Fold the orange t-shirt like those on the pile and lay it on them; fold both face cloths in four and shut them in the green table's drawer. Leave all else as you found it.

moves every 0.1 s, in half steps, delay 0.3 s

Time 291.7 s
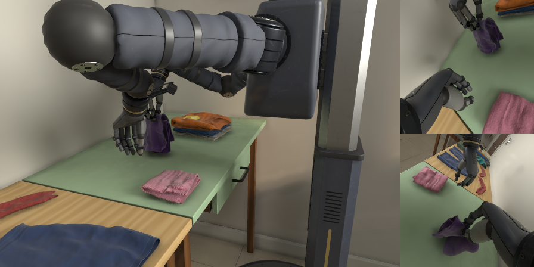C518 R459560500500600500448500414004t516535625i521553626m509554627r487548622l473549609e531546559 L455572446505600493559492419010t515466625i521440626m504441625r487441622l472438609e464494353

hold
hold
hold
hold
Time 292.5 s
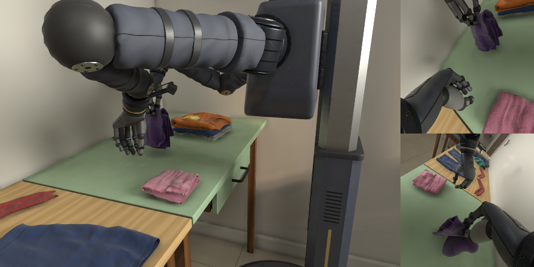C518 R459556500500600500448500414004t516535625i521553626m509554627r487548622l473549609e529544560 L455572446505600493559492419010t515466625i521440626m504441625r487441622l472438609e464494353

B490500500
B480500500
B471500500
B464500500
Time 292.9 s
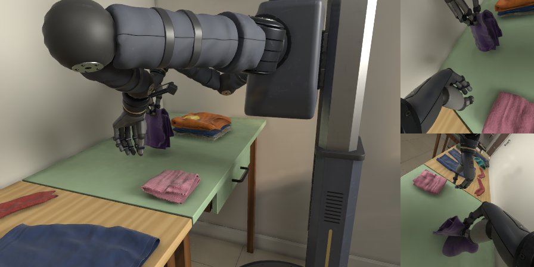C518 R460557500500600500448500414004t516535625i521553626m509554627r487548622l473549609e529544560 L456572446505600493559491419010t515466625i521440626m504441625r487441622l472438609e464494353

B457500500
B450500500
B444500500
B439500500
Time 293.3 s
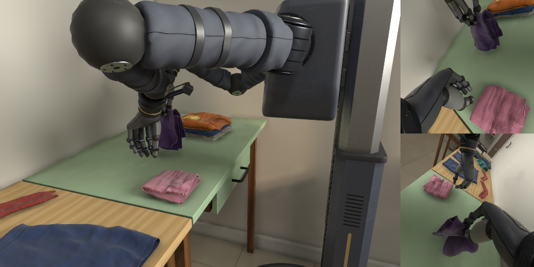C518 R473556494500600500448500414004t516535625i521553626m509554627r487548622l473549609e540544555 L468572440505600493559492419010t515466625i521440626m504441625r487441622l472438609e475494348

B435500501
B433500501
B432500500
B431500500
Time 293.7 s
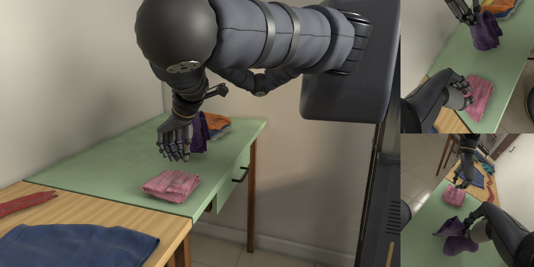C518 R496557484500600500448500414004t516535625i521553626m509554627r487548622l473549609e562544546 L492572430505600493559492419010t515466625i521440626m504441625r487441622l472438609e497494339

B431500500
B433500500
B437500500
B441500500
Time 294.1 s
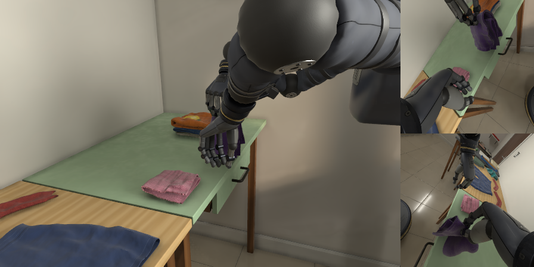C518 R524557472500600500448500414004t516535625i521553626m509554627r487548622l473549609e590544534 L519572418505600493559492420010t515466625i521440626m504441625r487441622l472438609e525494327

B446500500
B451500500
B458500500
B466500500
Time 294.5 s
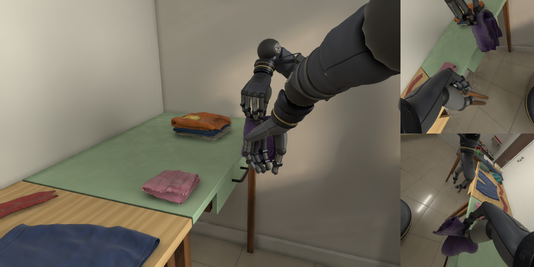C518 R549556462500600500448500414004t516535625i521553626m509554627r487548622l473549609e616544523 L545571407505600493559492420010t515466625i521440626m504441625r487441622l472438609e551494316

B474500500
B482500500
B491500500
hold
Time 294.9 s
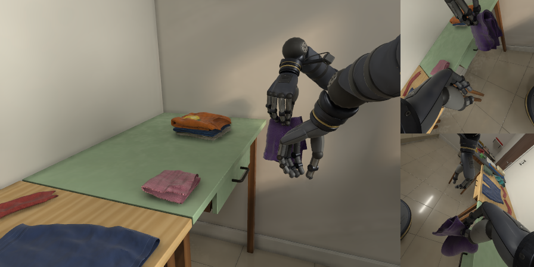C518 R565556455500600500448500414004t516535625i521553626m509554627r487548622l473549609e633544515 L561571400505600494559492420010t515466625i521440626m504441625r487441622l472438609e568494308

hold
hold
hold
hold
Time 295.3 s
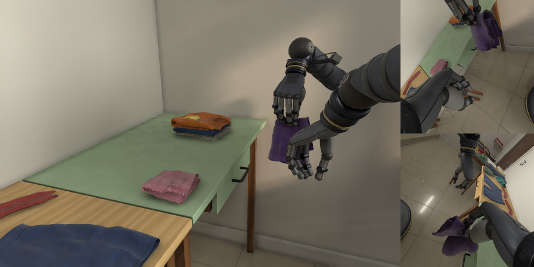C518 R568556453500600500448500414004t516535625i521553626m509554627r487548622l473549609e638544513 L564571399505600493559492420010t515466625i521440626m504441625r487441622l472438609e573494306

hold
hold
hold
hold
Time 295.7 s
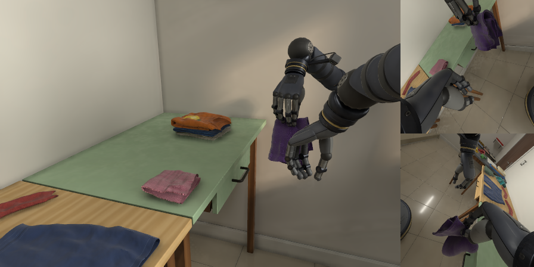C518 R568556454500600500448500414004t516535625i521553626m509554627r487548622l473549609e638544513 L564571399505600493559492420010t515466625i521440626m504441625r487441622l472438609e573494306

hold
hold
R501494519500502500500
R506488539500504500500
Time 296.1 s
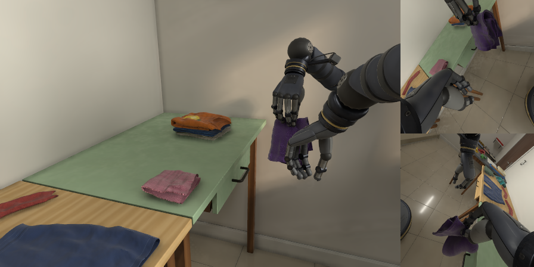C518 R568556454500600500448500414004t516535625i521553626m509554627r487548622l473549609e638544513 L564572399505600493559492420010t515466625i521440626m504441625r487441622l472438609e573494306

R507484547500506500500
R506484545500506500500
R506484545500506500500
R505484543502506499500
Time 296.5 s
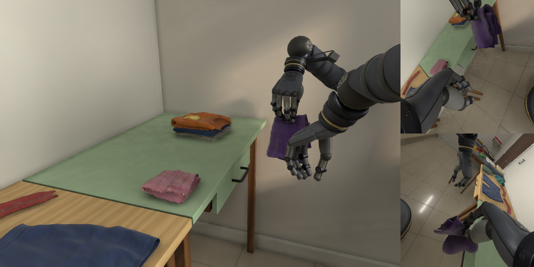C518 R569555459500600500447500415004t516535625i521553626m509554627r487548622l473549609e639543515 L564572399505600493559492419010t515466625i521440626m504441625r487441622l472438609e573494306

R503484544502506499500
R504486546500506500500
R506486545500504500500
R506486545500506500500
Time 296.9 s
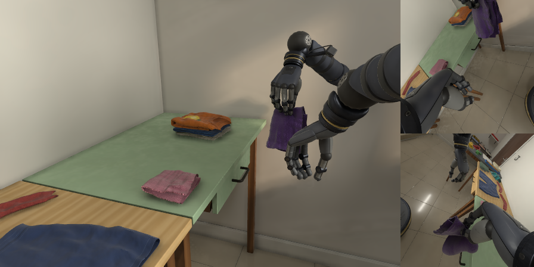C518 R570551469500600500443500418004t516535625i521553626m509554627r487548622l473549609e643541520 L564572399505600493559492420010t515466625i521440626m504441625r487441622l472438609e573494306

R505484543500506500500
R505486543502506499500
R505486543502506499500
R506484545500506500500
